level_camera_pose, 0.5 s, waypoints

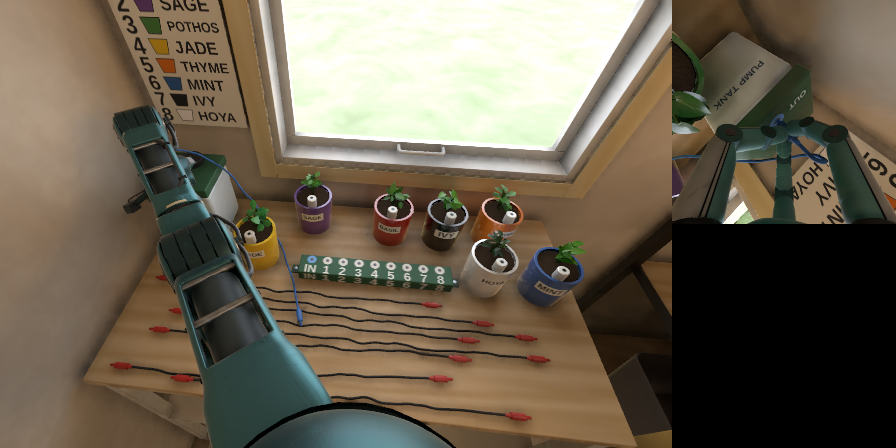R -371 495 585, -31 64 70, -22 -77 60, 2, tips 0 -4 142, 10 6 150, -11 6 150. Base. Head 6 48. Camera 713, 0 75 66, 100 0 0
R407624396469564570478423560002t500500500i500500500m500500500 B500500500 E500500

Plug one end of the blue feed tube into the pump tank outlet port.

R407628396469565570477424561022i466481469m534481468
